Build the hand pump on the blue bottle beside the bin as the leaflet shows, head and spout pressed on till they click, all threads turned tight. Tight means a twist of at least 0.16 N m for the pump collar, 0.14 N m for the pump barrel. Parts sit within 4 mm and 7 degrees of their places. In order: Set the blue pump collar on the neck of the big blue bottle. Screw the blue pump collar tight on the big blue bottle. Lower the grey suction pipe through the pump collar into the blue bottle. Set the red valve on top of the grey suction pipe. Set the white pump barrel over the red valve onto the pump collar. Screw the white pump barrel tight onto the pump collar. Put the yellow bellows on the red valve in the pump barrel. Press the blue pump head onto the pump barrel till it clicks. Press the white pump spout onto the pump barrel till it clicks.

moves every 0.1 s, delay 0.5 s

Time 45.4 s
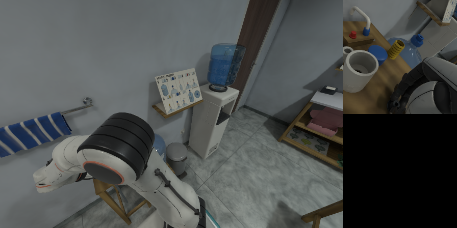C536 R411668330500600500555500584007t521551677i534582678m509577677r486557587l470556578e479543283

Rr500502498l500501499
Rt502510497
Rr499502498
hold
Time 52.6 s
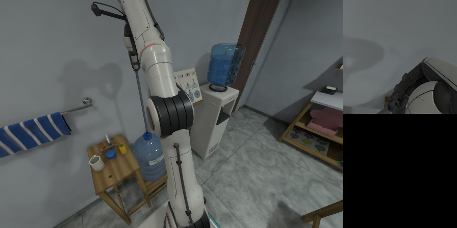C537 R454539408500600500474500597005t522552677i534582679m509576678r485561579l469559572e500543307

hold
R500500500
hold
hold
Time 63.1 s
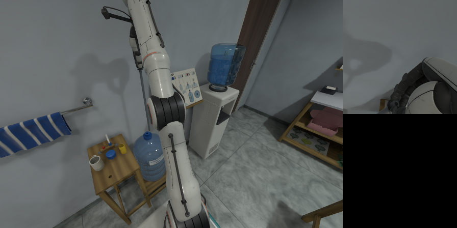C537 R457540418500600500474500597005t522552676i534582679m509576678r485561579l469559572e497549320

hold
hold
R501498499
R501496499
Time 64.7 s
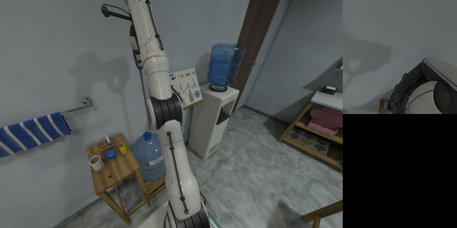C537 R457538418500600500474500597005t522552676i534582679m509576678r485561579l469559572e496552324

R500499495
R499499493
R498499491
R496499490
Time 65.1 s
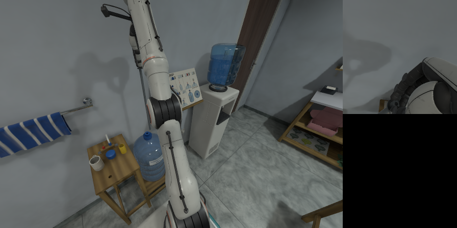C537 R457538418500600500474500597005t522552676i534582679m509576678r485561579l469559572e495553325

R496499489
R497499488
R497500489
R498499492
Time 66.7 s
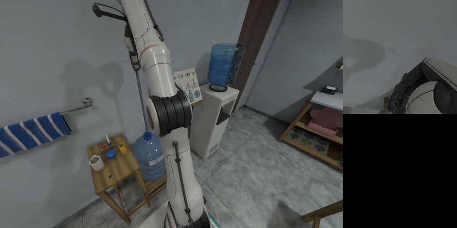C537 R454539410500600500474500597006t522552676i534582679m509576678r485561579l469559572e499544309

hold
R501499499
hold
hold
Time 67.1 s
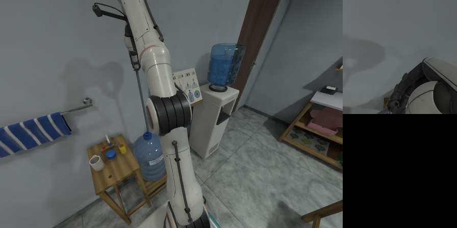C537 R454539411500600500474500597006t522552677i534582679m509575678r485561579l469559572e499544311

R501499498
R501499497
R500499495
R500500493
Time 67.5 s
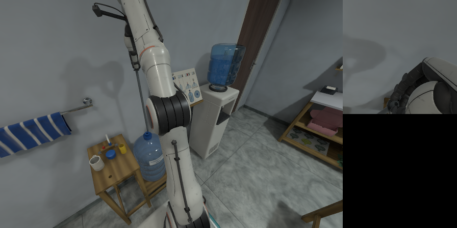C537 R454539411500600500474500597006t522552677i534582679m509575678r485561579l469559572e499544311

R500500493
R501499493
R501499495
R500499496
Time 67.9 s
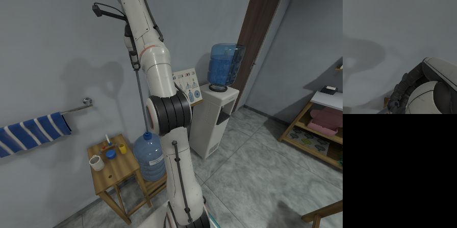C537 R454539410500600500474500597006t522552677i534582678m509575678r485561579l469559572e499544309

R500499497
hold
hold
hold
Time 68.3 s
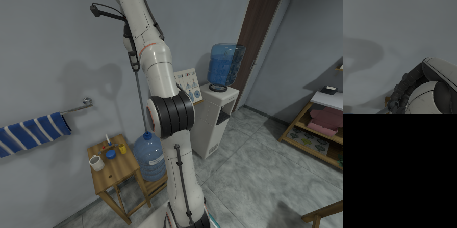C537 R454539408500600500474500597006t522552677i534582678m509575678r485561579l469559572e500542307

R502499500
R503499501
R504499502
R505499503
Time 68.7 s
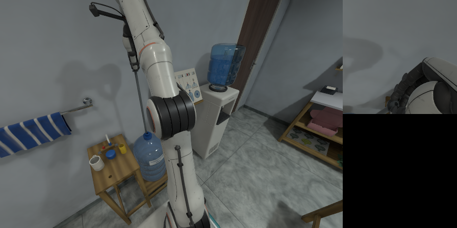C537 R454539407500600500474500597006t522552677i534582679m509575678r485561579l469559572e501542305

R505499503
R505498503
R504498502
R503499501
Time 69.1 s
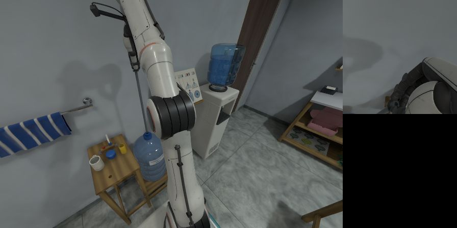C537 R454539408500600500474500597006t522552677i534582679m509575678r485561579l469559572e501542306

hold
hold
hold
R501499500
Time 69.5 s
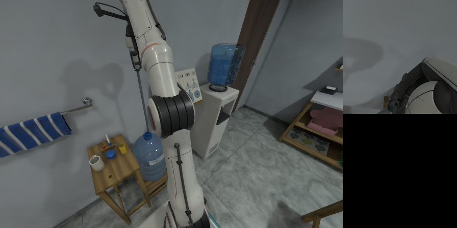C537 R456539409500600500474500597006t522552677i534582678m509575678r485561579l469559572e501543307

hold
R501499501
R500499501
R500500501
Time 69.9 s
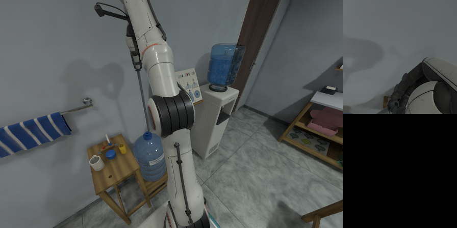C537 R456539410500600500474500597006t522552677i534582679m509575678r485561579l469559572e501543308

hold
R501499500
hold
R500499500
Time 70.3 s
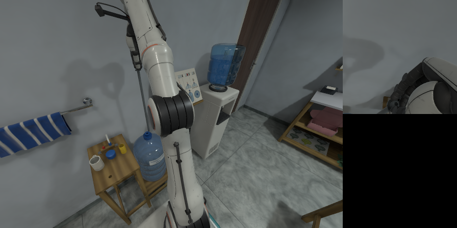C537 R456539410500600500474500597006t522552677i534582679m509575678r485561579l469559572e500543309

hold
R501499499
hold
hold
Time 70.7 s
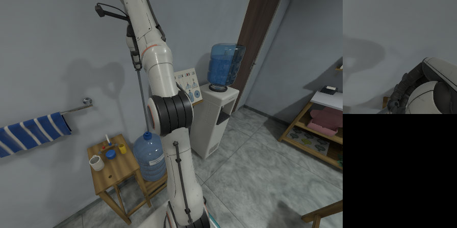C537 R456539411500600500474500597006t522552677i534582678m509575678r485561579l469559572e500543310

hold
R500499498
R500499497
R500499496
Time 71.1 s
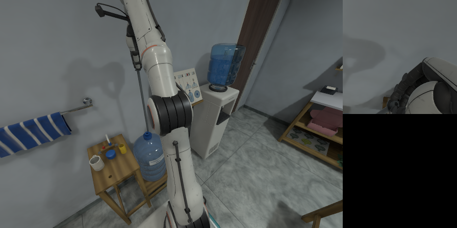C537 R456539411500600500474500597006t522552677i534582678m509575678r485561579l469559572e500544310

R500499495
R499499494
R499499494
R499499494
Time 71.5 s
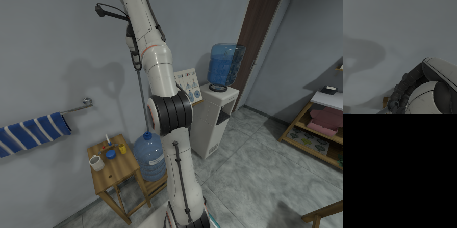C537 R456539411500600500474500597006t522552677i534582679m509575678r485561579l469559572e500543309

R499499494
R499499495
hold
hold
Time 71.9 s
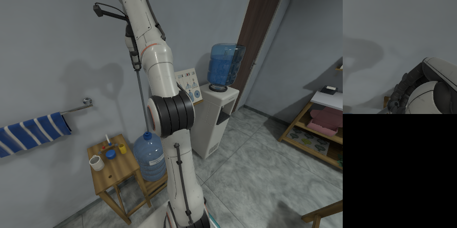C537 R455539409500600500474500597006t522552677i534582679m509575678r485561579l469559572e500543308

hold
hold
hold
R501499500
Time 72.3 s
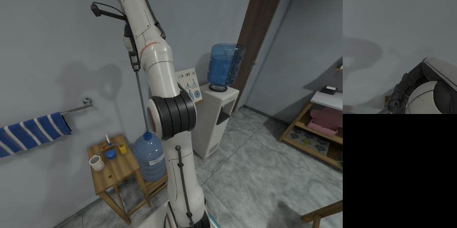C537 R455539407500600500474500597006t522552677i534582678m509575678r485561579l469559572e501542305

R500499501
R500499501
R501499501
hold
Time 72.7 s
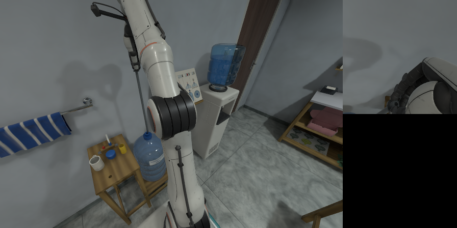C537 R455539407500600500474500597006t522552677i534582678m509575678r485561579l469559572e501542305

R501499500
hold
hold
hold
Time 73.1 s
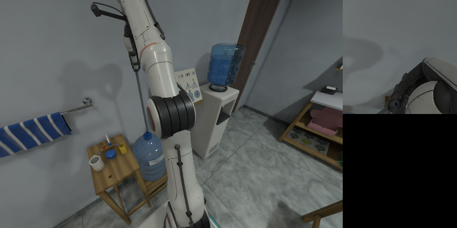C537 R455539408500600500474500597006t522552677i534582678m509575678r485561579l469559572e500542306

hold
hold
R501499500
hold
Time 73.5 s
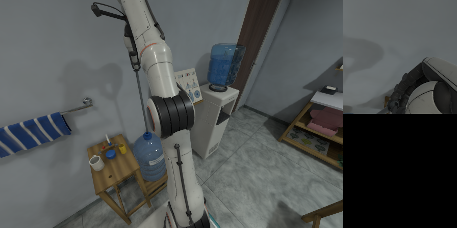C537 R455539408500600500474500597006t522552677i534582678m509575678r485561579l469559572e500542307

R502499500
hold
hold
R501499500
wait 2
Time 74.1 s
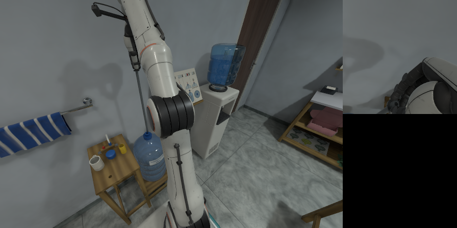C537 R455539409500600500474500597006t522552677i534582678m509575678r485561579l469559572e500542307

hold
hold
hold
hold
R501499500
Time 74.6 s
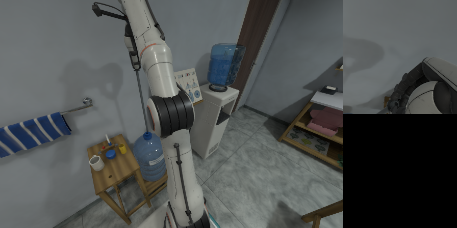C537 R455539409500600500474500597006t522552677i534582678m509575678r485561579l469559572e500543308

hold
R502499500
R502499500
hold
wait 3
